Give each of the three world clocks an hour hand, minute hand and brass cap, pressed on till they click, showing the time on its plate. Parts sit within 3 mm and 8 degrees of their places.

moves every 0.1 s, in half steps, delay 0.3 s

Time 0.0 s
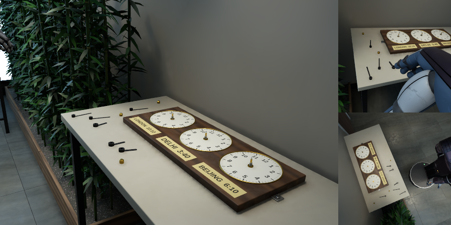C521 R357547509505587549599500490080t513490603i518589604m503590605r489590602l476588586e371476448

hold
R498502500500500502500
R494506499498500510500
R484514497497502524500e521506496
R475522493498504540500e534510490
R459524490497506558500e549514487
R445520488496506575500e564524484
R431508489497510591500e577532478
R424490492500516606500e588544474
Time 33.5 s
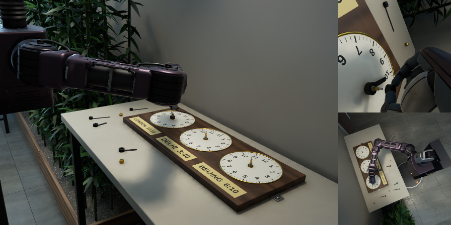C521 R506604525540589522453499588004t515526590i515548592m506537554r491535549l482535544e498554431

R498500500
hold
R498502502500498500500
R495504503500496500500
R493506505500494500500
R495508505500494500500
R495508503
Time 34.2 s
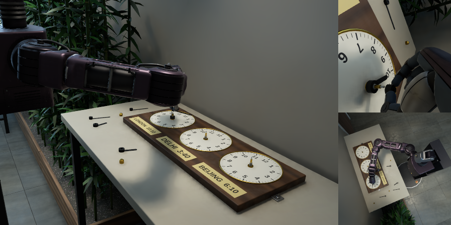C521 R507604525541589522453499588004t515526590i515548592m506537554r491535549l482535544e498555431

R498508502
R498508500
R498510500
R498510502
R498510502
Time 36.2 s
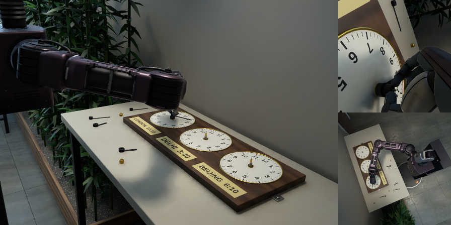C521 R506609526540589524450499586004t514526590i516548592m506537554r491535549l482535544e497557432

hold
R500500502m500500499
hold
hold
hold
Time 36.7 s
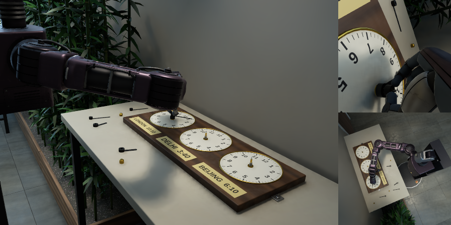C521 R506609526540589524450499586004t514526591i516547592m506537555r491535549l482535544e497557432

Rt501503499i501497499
R500504502t500501500i500499500
R500506502t500498500i500502500
Rt499496500i499504500
Rt500496500
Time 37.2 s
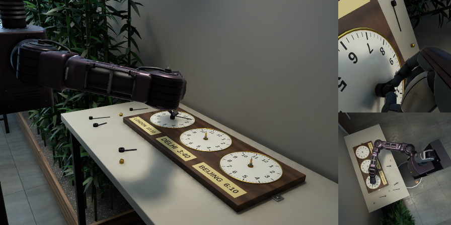C521 R506609526540589524450499586004t514526591i516547592m506537554r491535549l482535544e497557432

Rt500498500
R498498500t501502500i500503500m500499503r500500502l500499502
R499494496t501503500m500500505l500498503
R501492494497500504500t501503500m500499506r501498503
R502492498493498513500t500502500m500500505r500498503l501499502
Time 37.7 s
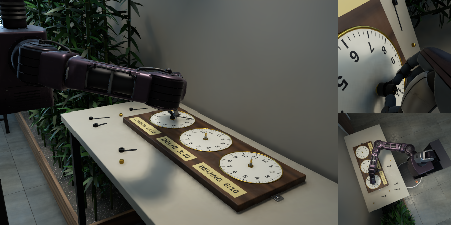C521 R506610526539589524450499586010t514522591i515551592m506537554r491535549l482535544e497558432

R502492502490498522500r500499503l501499502
R501494504487498528500l501500501
R500498502487500528500r500500502l500500501
R502498502489500528500l500500501
R500498502489498524500m500500501l500500501
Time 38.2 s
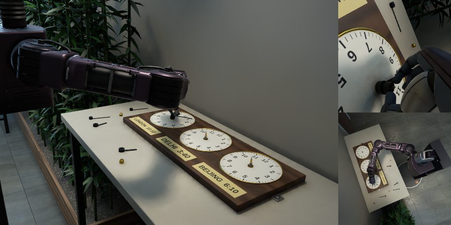C521 R507609525532593520449499586007t514525591i515553592m506537561r492533553l482532548e497557433

R500498502493498515500r500501501
Rl500501501
hold
hold
hold
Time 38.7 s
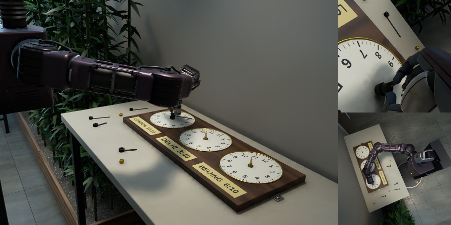C521 R507608525511599512449496586007t514525591i515553592m506537562r492533555l482532549e497558439

hold
R498498502
R496496501
hold
R498498500
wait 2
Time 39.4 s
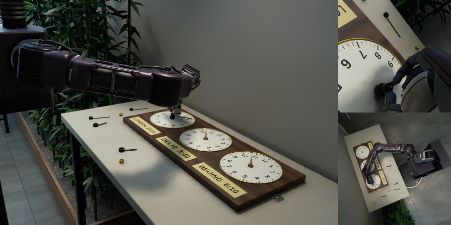C521 R507608525511599511449496586007t514525591i515554592m506537563r492534555l482533550e497558439

Rt500504500i500495500
R498496502
hold
Rt500499499i500499499
R496500499t500501498i500497498m500500498r500500498l500500498
Rt500499500i500499500m499500500r500499500l501500500
